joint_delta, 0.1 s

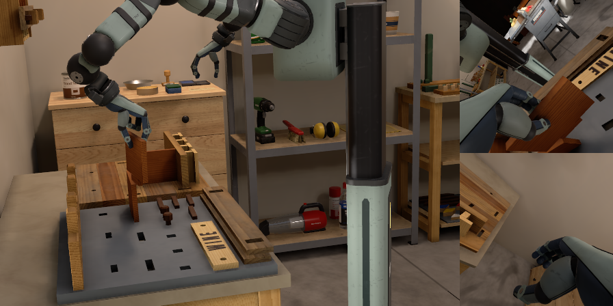R joints 149 77 33 118 52 7 -64, 467 -350 274, 1 0 -100, 98 18 1, 50, tips 13 8 105, 18 71 106, 3 71 105, -10 72 102. L joints 120 30 -38 72 -66 -75 -130, 367 453 221, 0 0 -100, 76 64 0, 7, tips 13 -30 104, 20 -50 105, 5 -50 105, -8 -36 47. Torso joints 831. Base. Camera -289 1819 540, 29 -93 -23, -96 -29 -5

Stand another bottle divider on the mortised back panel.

R501501500500501500500500t500500500i500500500m500499500 L528475553559536538589493t502484494i498508497m500508496r500500500 B500500500
